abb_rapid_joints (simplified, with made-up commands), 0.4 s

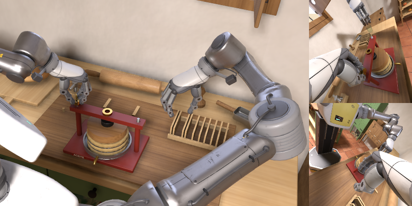R joints 103 66 -105 76 -27 83 81, 599 -224 223, 0 0 -100, -46 89 0, 44, tips 14 21 134, 25 81 136, 7 81 135, -11 82 132. L joints 104 74 -96 133 78 -37 38, 562 111 182, 5 -3 -100, -61 79 -6, 10, tips 16 -37 133, 24 -63 135, 6 -63 135, -12 -58 131. Torso joints 654. Base. Camera -257 -379 929, 75 21 -62, 33 -94 7
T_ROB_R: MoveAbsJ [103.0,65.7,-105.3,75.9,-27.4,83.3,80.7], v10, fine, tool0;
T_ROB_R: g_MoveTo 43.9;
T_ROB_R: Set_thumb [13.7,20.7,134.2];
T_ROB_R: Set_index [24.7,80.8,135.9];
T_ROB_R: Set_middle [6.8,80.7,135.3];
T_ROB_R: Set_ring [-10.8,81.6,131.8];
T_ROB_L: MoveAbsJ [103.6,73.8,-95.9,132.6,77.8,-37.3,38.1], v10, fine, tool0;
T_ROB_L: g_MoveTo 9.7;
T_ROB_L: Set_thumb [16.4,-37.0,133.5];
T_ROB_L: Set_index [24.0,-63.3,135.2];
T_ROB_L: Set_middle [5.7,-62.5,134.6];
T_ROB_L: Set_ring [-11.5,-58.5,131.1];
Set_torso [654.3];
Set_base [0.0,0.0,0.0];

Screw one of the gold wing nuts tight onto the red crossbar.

T_ROB_R: MoveAbsJ [103.0,65.6,-105.4,75.8,-27.4,83.4,80.6], v10, fine, tool0;
T_ROB_R: g_MoveTo 44.2;
T_ROB_R: Set_thumb [14.0,20.0,134.3];
T_ROB_R: Set_index [24.7,80.9,135.9];
T_ROB_R: Set_middle [6.8,81.0,135.3];
T_ROB_L: MoveAbsJ [103.5,73.7,-96.0,131.8,80.3,-36.3,34.2], v10, fine, tool0;
T_ROB_L: g_MoveTo 12.9;
T_ROB_L: Set_thumb [16.1,-35.6,132.7];
T_ROB_L: Set_index [22.7,-65.4,135.7];
T_ROB_L: Set_middle [5.8,-63.8,134.7];
T_ROB_L: Set_ring [-11.5,-61.3,131.1];
Set_base [0.1,0.1,0.0];
